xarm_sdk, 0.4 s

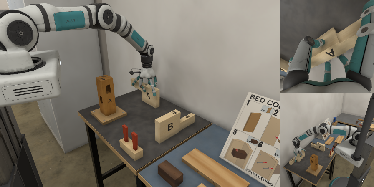R 637 400 894, 0 0 -100, 95 31 0, 31, tips 0 -23 146, 108 -35 133, 12 20 146, -12 21 146, -108 -35 133. Base. Camera 220 -682 1434, 29 85 -44, 94 -34 -4
arm.set_servo_cartesian([637.0, 399.7, 893.7, 179.9, 0.1, 108.3])
arm.set_gripper_position(167)
arm.move_thumb(0.0, -23.4, 146.0)
arm.move_index(108.4, -35.0, 132.9)
arm.move_middle(11.6, 20.4, 145.8)
arm.move_ring(-12.2, 20.5, 145.6)
arm.move_little(-108.4, -35.0, 132.9)
base.move(0.0, 0.0, 0.0)

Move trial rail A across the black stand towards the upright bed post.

arm.set_servo_cartesian([637.1, 400.0, 900.9, 179.9, 0.1, 108.3])
arm.set_gripper_position(82)
arm.move_thumb(0.0, 5.6, 126.8)
arm.move_index(99.6, -32.0, 139.4)
arm.move_middle(-0.2, -3.8, 130.6)
arm.move_ring(-1.4, -1.7, 131.2)
arm.move_little(-99.6, -32.0, 139.4)
